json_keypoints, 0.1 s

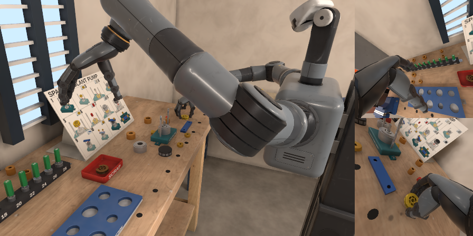R 612 -352 17, 0 1 -100, 79 62 0, 41, tips 16 16 124, 26 74 125, 6 74 125, -13 40 67. L 515 416 373, 0 0 -100, -79 -61 0, 96, tips 17 13 122, 29 -106 123, 6 -107 125, -18 -107 121. Base. Camera 68 860 588, 40 -82 -41, -89 -45 5
{"right": {"points": [611.8, -352.5, 136.5, 587.6, -370.6, 16.4, 635.6, -332.9, 16.6], "thumb": [16.2, 16.3, 123.8], "index": [26.0, 73.9, 124.9], "middle": [5.6, 73.8, 125.0], "ring": [-13.1, 40.2, 66.7]}, "left": {"points": [515.4, 416.3, 493.0, 469.6, 380.2, 373.2, 561.2, 451.4, 372.9], "thumb": [16.9, 12.6, 122.0], "index": [29.1, -106.0, 123.5], "middle": [5.6, -106.9, 124.6], "ring": [-18.0, -107.0, 121.0]}, "base": [0.0, 0.0, 0.000]}

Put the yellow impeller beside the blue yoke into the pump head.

{"right": {"points": [611.9, -352.6, 135.4, 593.9, -365.8, 15.3, 629.6, -337.7, 15.5], "thumb": [17.2, 14.3, 123.8], "index": [25.3, 71.3, 124.9], "middle": [5.6, 73.8, 124.0], "ring": [-13.1, 40.2, 66.8]}, "left": {"points": [515.8, 416.0, 492.9, 469.9, 379.9, 373.1, 561.5, 451.1, 372.7]}}
